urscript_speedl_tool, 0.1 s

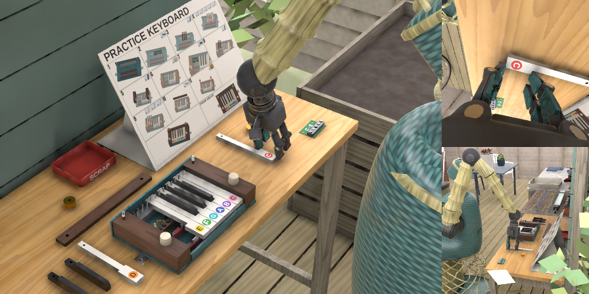R 124 1018 1344, 20 95 25, -79 1 61, 47. Camera 1049, 0 61 79, 100 0 0

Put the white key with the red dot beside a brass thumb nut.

speedl(in_tool([0.007, -0.005, -0.001, 0.02, 0.03, 0.03]), a=5)
rq_move(125)
